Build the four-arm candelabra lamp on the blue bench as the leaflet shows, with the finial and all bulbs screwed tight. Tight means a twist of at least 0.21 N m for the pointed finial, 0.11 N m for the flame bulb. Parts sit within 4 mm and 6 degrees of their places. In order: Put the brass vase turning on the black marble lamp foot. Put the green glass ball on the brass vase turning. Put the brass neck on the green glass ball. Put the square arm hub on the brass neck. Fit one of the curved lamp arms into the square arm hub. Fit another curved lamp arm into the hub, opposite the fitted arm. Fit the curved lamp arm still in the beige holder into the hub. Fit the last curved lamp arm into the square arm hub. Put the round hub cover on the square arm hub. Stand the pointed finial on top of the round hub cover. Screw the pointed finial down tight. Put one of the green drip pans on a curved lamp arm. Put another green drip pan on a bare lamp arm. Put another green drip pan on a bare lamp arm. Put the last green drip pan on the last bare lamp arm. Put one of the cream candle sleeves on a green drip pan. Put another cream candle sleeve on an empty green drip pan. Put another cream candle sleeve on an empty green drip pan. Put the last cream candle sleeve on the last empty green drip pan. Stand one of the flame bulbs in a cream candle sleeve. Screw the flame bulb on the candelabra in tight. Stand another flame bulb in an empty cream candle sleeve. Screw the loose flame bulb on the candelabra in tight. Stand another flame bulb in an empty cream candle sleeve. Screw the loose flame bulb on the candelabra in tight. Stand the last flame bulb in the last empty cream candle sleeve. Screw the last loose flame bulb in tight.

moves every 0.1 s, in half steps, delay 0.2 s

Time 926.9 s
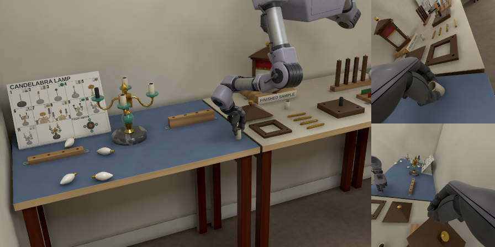C523 R604615799495594467400495499000t515541624i521552625m505549625r488541560l473539555e697599778 L553700680500600500441500419018t515470624i522436625m505438625r489460559l473462554e589616614

L469402514500494496500m500511495r500499498l500499498
L456406523500492496500t502476491i499513495m500512494r500499499
L446412532500492496500m500513494r500499499l500499499
L444412532498492496500r500498499
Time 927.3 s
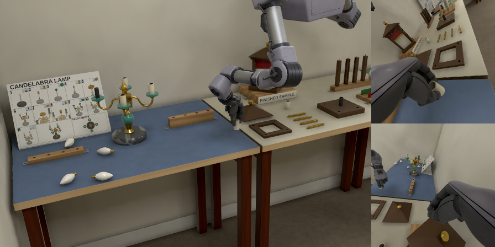C523 R604615799495594467400495499000t515541624i521552625m505549625r488541560l473539555e697599778 L549684683501600500444501417018t515470624i522436625m505438625r488459557l472461552e583614608

L442416531498490496500t503475491i499512496m500512495
L442416533500490496500
L442418533500492496500
L440416533500492496500
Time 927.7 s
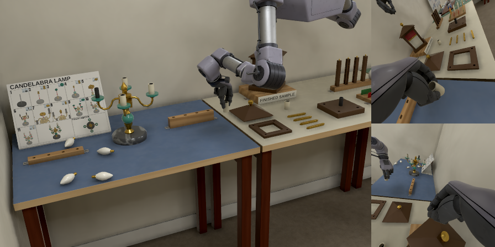C523 R604615799495594467400495499000t515541624i521552625m505549625r488541560l473539555e697599778 L537666689504600499449501414017t515470624i522437625m505439625r488457556l472460551e565612605

L440416535500490496500
L440418535500490496500
L440418535502492496500
L440416533502492496500
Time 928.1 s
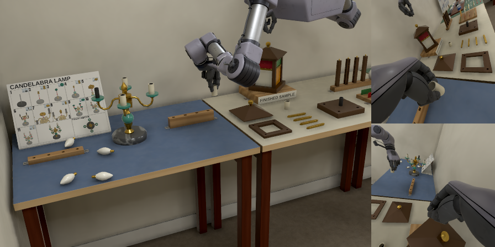C523 R604615799495594467400495499000t515541624i521552625m505549625r488541560l473539555e697599778 L525648696507600498455502411017t515470624i522436625m505439625r488457556l472460551e542605605

L440416531500492496500
L446424530500492496500
L465450521500494496500
hold
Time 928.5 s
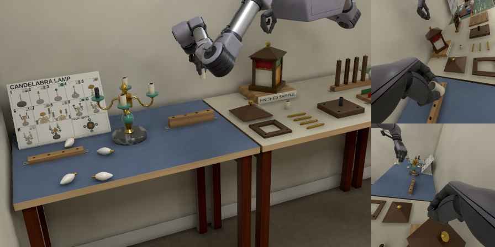C523 R604615799495594467400495499000t515541624i521552625m505549625r488541560l473539555e697599778 L513631703509600499460503408017t515470624i522436625m505439625r488457556l472460551e524595608

hold
hold
B500501500
B500504498
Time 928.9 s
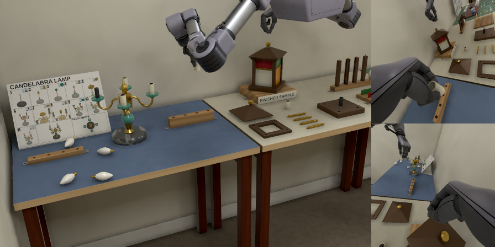C523 R604615799495594467400495499000t515541624i521552625m505549625r488541560l473539555e697599778 L510626705511599499462503407017t515470624i522436625m505439625r488457556l472460551e522595610

B499509495
B498516490
B497523486
B497530483
